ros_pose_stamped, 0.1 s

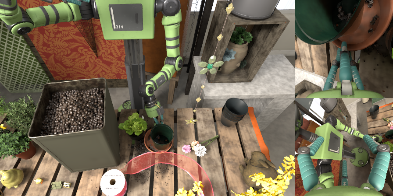R 330 -103 643, -35 80 -48, 93 37 -5, 102. L 497 165 28, 46 34 -82, 34 -92 -19, 11. Camera 970 96 867, -63 0 -78, 1 100 -2
right_pose: {position: {x: 0.3297, y: -0.1030, z: 0.6433}, orientation: {x: -0.494, y: -0.705, z: -0.266, w: 0.433}}
right_gripper: {position: 0.1020}
left_pose: {position: {x: 0.4970, y: 0.1649, z: 0.0279}, orientation: {x: -0.943, y: -0.142, z: -0.264, w: 0.142}}
left_gripper: {position: 0.0111}

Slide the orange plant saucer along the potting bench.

right_pose: {position: {x: 0.3289, y: -0.1030, z: 0.6435}, orientation: {x: -0.494, y: -0.705, z: -0.266, w: 0.433}}
left_pose: {position: {x: 0.4957, y: 0.1545, z: 0.0269}, orientation: {x: -0.932, y: -0.201, z: -0.259, w: 0.154}}
left_gripper: {position: 0.0000}
